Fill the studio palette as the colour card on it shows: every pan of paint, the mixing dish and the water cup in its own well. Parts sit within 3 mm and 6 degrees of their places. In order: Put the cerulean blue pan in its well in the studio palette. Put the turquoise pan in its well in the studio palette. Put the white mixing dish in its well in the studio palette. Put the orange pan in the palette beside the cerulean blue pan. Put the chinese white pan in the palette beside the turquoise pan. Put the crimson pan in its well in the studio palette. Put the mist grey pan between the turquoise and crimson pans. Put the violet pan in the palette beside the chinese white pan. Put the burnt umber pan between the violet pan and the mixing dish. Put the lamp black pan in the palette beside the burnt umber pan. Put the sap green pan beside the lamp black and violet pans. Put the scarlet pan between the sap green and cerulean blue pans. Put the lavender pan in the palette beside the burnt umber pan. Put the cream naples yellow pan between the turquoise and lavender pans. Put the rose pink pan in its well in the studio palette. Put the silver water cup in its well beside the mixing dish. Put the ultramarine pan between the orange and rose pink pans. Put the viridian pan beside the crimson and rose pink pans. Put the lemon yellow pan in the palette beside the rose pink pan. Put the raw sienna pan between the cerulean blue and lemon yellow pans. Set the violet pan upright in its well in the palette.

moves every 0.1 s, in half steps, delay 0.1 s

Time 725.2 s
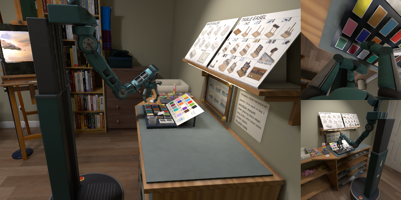C519 R503614579497600498513498401050t500530606i531518652m471517652e454586534

hold
hold
hold
hold
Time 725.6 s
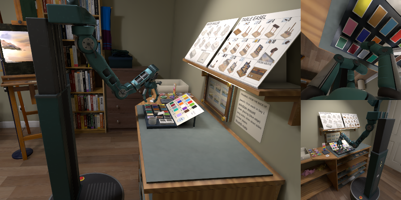C519 R502614579498600498513498401050t500530606i531518652m471517652e454586534

hold
hold
Ri494496500m504498500
hold
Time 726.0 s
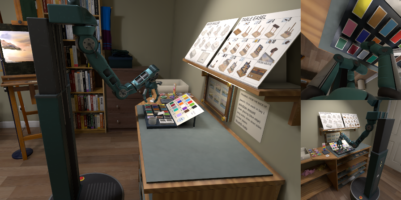C519 R502614579497600498513498401050t500530607i531518652m471517652e454586534

hold
hold
hold
hold
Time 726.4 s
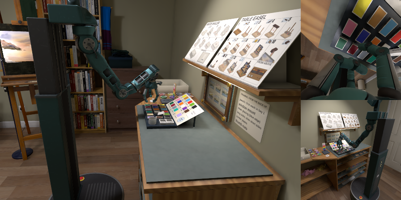C519 R502614579497600498513498401042t500530606i526515652m475515652e454586534

hold
hold
hold
hold
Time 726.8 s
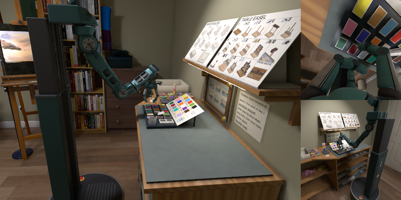C519 R502614579497600498513498401042t500530607i525515652m475515652e454586534

R504500494503490492500
R511500489505480482500
R515500481508468473500
R522498476509458463500
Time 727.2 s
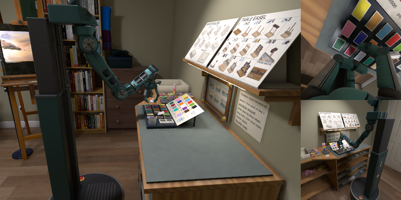C519 R504614577506600501523499403042t500530606i525515652m475515652e453587533

R524498474507452456500
R526498472505450454500
R526496472503450452500
R526496472501452452500
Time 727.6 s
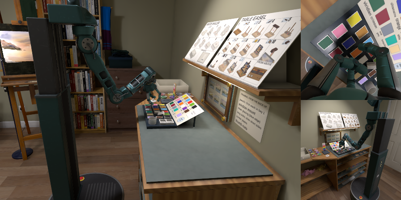C519 R510613572536592514555491417042t500530607i525515652m475515652e448591527

R526494470499452452500
R524494472497452452500
R522494474495452452500
R522494474493454451500
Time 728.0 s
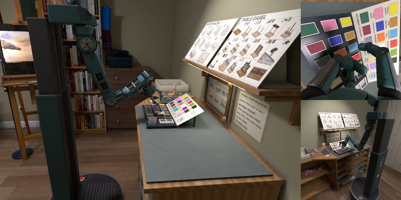C519 R516612566558575531573467441042t500530606i525515652m475515652e441594521

R520492473491454453500
R520492473487454455500
R518494475485454457500
R516494475485454459500
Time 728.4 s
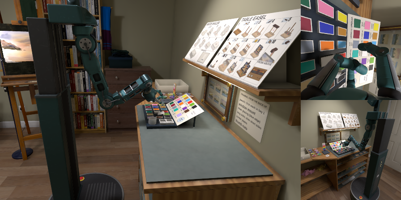C519 R521609561567556548573438470042t500530606i525515652m475515652e437596516

R514496475483452461500
R514496475481450461500
R514494475481450463500
R512496475479448464500
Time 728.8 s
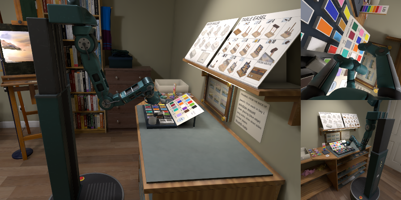C519 R524608555561544566556417503042t500530607i525515652m475515652e438596514

R510498477476446466500
R510498477476444466500
R508500476476444468500
R508500476474442470500
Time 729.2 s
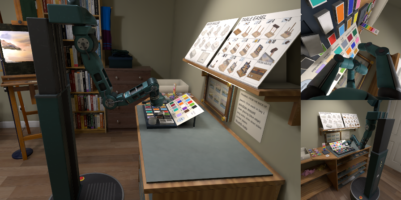C519 R526608550542543580525410535042t500530606i525515652m475515652e444594512

R506502476474440472500
R506502476476440474500
R506504478476440476500
R506506478478438478500
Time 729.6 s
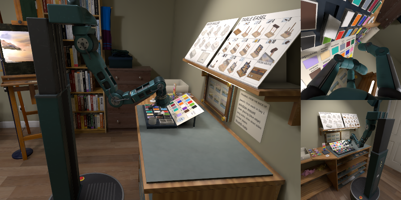C519 R526608545514552584487417554042t500530607i525515652m475515652e453589510

R503508480478438478500
R503508482479438478500
R503510484481436481500
R505512484481436483500
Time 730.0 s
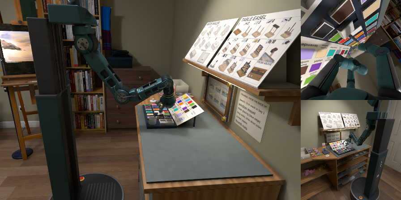C519 R526611541485565575449430550042t500530606i525515652m475515652e463584509

R505514488483434483500
R505516490487434485500
R504518494489438487500
R504518498491442487500
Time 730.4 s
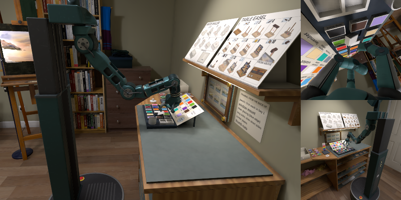C519 R527614538461575553422442525042t500530607i525515652m475515652e471578511

R502514500495456490500
R502510500496472494500
R502506500498486498500
hold
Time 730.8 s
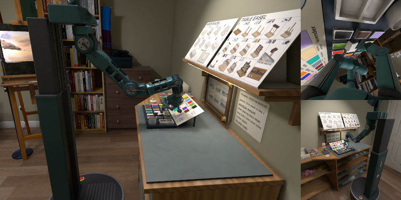C519 R527617537452580538415448503042t500530606i525515652m475515652e474574514

hold
hold
Ri497498500m501499500
hold
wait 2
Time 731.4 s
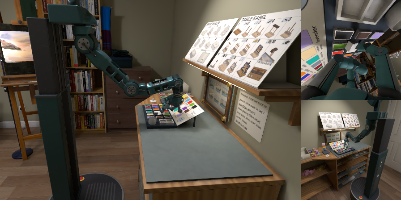C519 R527617537452580537415448503039t500530606i523513652m476514652e475574514

hold
hold
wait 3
R500508500500496498500
R500516502498494498500
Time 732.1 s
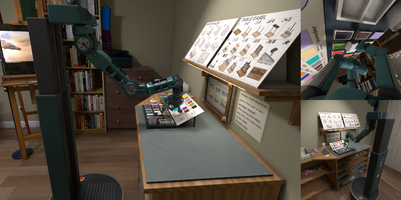C519 R527617537452580537415448503039t500530606i522513652m476514652e475574514

R500520504
R500518504500498500500
R502514504
R502510504
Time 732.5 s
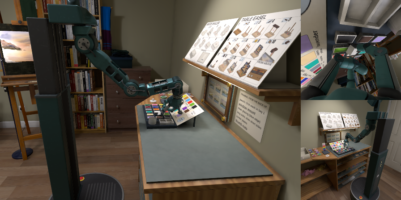C519 R527621538452580535414448501039t500530607i522513652m476514652e474574514

R502508504
hold
R500502502
Ri500500501
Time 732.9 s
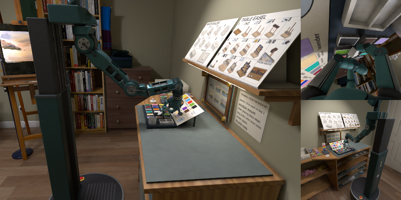C519 R528623538452580536414448500039t500530606i522513652m476514652e475574515

R500502500
Ri500500502
Ri501501502
Ri502501501
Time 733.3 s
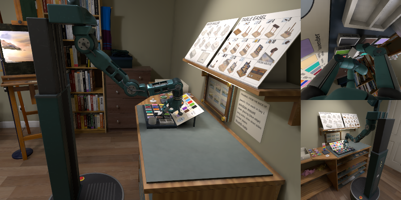C519 R528623538452580536414448500038t500530606i521512653m476514652e475574515

Ri504502501
Ri505503500
Ri499500499m505497500
Ri497498499
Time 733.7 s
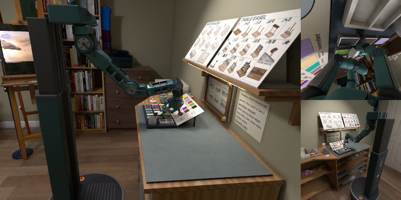C519 R528623538452580536414448501038t500530606i521512653m476514652e475574515

Ri494497500
Rm505497500
Ri495497500m506497500
Ri494497499
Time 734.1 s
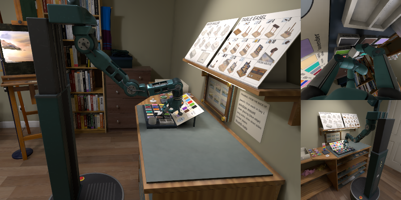C519 R528623538452580536414448500035t500530606i520511653m478513653e475574515

Ri494496498m507496498
Ri493496496m509495496
Ri495497497m510494496
hold
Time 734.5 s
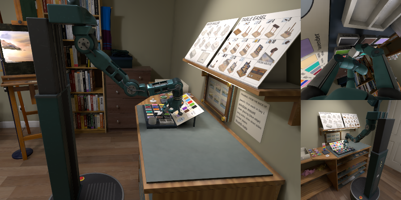C519 R528623538452580536414448500034t500530607i519511654m479512654e475574515

hold
hold
R500484500
R500466500500502500500
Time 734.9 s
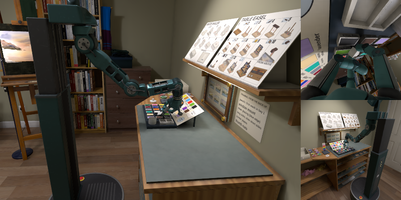C519 R528623539452580536414448500034t500530606i520511653m480512654e475574515

R500458496496510498500
R497460490490522497500
R494460475480536495500
R491462461471548490500
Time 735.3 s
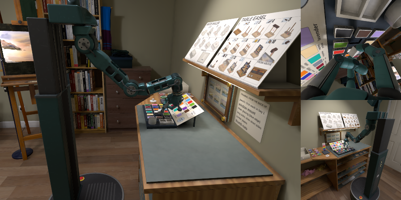C519 R527615537456582537414450510034t500530607i521512653m481511654e474575515

R488468449463552485500
R488476441457550483500
R487482433455546481500
R485486427451544478500
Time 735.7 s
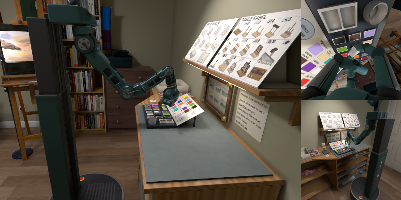C519 R526609527478594526421467552034t500530606i521512653m481511653e467581516

R482492420449540478500
R480496416448538476500
R476504414446536476500
R470510412446534476500
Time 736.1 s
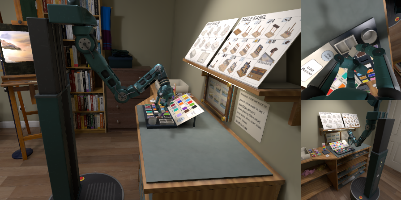C519 R523607509499600495440504580034t500530606i521512653m481511653e458586518

R466522409446530476500
R466534413450526476500
R473540436468520478500
R483536463485514481500
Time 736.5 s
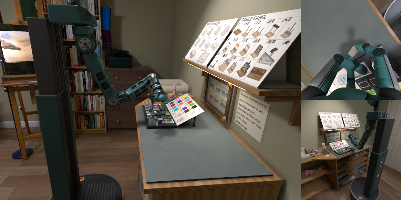C519 R516611489511589456464544582034t500530606i521512653m481511653e444593517

R493522483495506488500
R498508496
R500502500498500500500
hold
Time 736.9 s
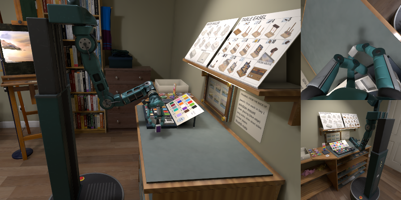C519 R514616483517585450474553581034t500530606i521512653m481511653e438596516

hold
R500508502500500502500
R500518502500500504500
R502520500498500504500
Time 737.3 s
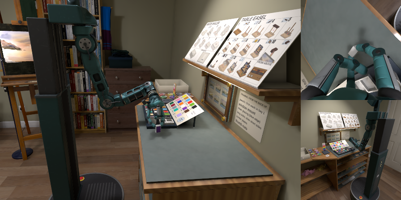C519 R514616483516585449473553580034t500530607i521512653m481511653e438596516

R502516500498500504500
R500510500
R500506500
R498504500
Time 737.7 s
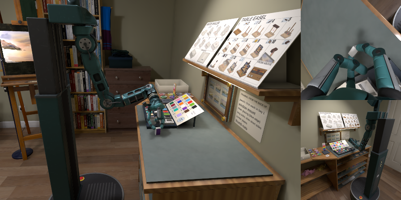C519 R514620483514584448472554580034t500530606i521512653m481511653e438595516

R498502500
hold
hold
Ri506503500m495503500
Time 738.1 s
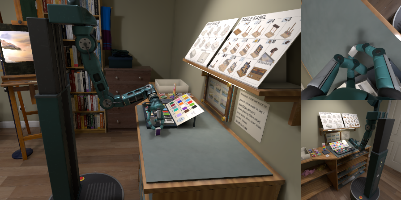C519 R514620483514584448472554580034t500530607i521512653m481511653e438596516

Rm495503499
Ri505503499
Ri503502500m495503500
Ri500500499m497501500
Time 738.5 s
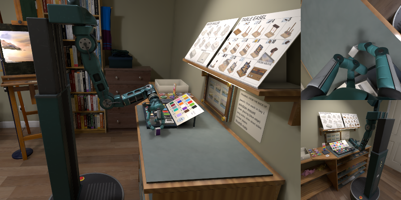C519 R514620483514584448472554580041t500530606i526515653m476514653e438596516

Rm499501500
hold
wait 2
R500482500
R500466500502500500500
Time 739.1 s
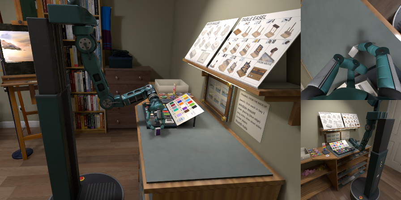C519 R514620483514584448472554580043t500530606i525515652m474515653e438596516

R502468496514502505500
R503480492527506510500
R505488488539506513500
R507494484547504517500
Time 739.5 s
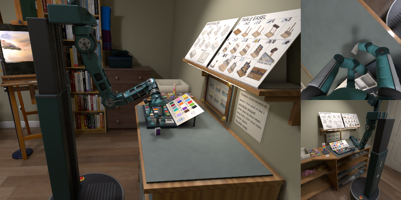C519 R514614483509591460472541587043t500530607i525515652m474515653e442594515

R507498482553502520500
R507502480555500520500
R508504478557498518500
R508506478557498518500
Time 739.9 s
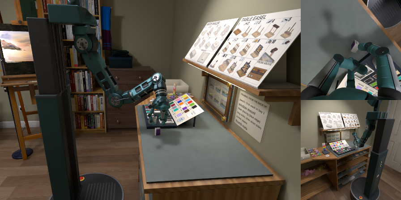C519 R515615480494600499470500595043t500530606i525515652m474515653e454589507

R508510478555498518500
R508514478555498516500
R505514480551498514500
R503514482545500513500
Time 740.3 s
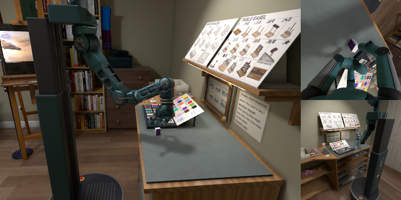C519 R517617476481590539471457586043t500530606i525515652m474515653e464581494

R503516486539502511500
R503516492535502511500
R500514494531502508500
R500512496528502506500
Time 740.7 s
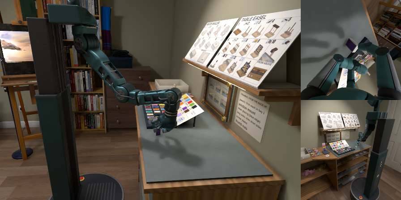C519 R517620475474573563477432569043t500530607i525515652m474515653e469572483

R498512498524504504500
R500510498520504503500
R500506498514502503500
R500502500510502501500
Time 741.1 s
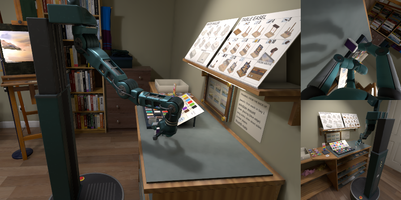C519 R517621474473560576481420556043t500530606i525515652m474515653e473564476

R498502502
hold
hold
hold
